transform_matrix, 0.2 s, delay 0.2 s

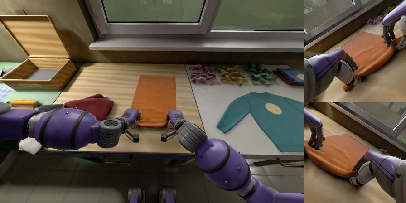R 401 -88 801, 15 10 -98, 99 0 15, 18, tips 16 30 125, 21 61 126, 4 63 125, -13 61 122. L 404 79 799, 12 -13 -98, -97 17 -14, 23, tips 15 -26 125, 21 -65 125, 4 -64 125, -12 -64 122. Base. Head 0 53. Camera 164 0 1294, 61 0 -79, 0 -100 0
right matrix: -0.017 0.989 0.148 0.401 0.995 0.002 0.101 -0.088 0.100 0.149 -0.984 0.801; gripper: 0.018; thumb: 0.016 0.030 0.125; index: 0.021 0.061 0.126; middle: 0.004 0.063 0.125; ring: -0.013 0.061 0.122
left matrix: -0.191 -0.974 0.123 0.404 -0.976 0.175 -0.129 0.079 0.104 -0.145 -0.984 0.799; gripper: 0.023; thumb: 0.015 -0.026 0.125; index: 0.021 -0.065 0.125; middle: 0.004 -0.064 0.125; ring: -0.012 -0.064 0.122
base: 0.000 0.000 0.000
head: 0.000 0.919

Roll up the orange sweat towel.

right matrix: -0.014 0.989 0.145 0.405 0.995 -0.001 0.102 -0.088 0.101 0.145 -0.984 0.801; gripper: 0.000; thumb: 0.015 0.040 0.124; index: 0.021 0.050 0.125; middle: 0.004 0.055 0.126; ring: -0.013 0.053 0.122
left matrix: -0.189 -0.975 0.119 0.409 -0.976 0.173 -0.131 0.079 0.106 -0.141 -0.984 0.799; gripper: 0.009; thumb: 0.015 -0.034 0.125; index: 0.021 -0.059 0.125; middle: 0.004 -0.056 0.125; ring: -0.012 -0.055 0.122
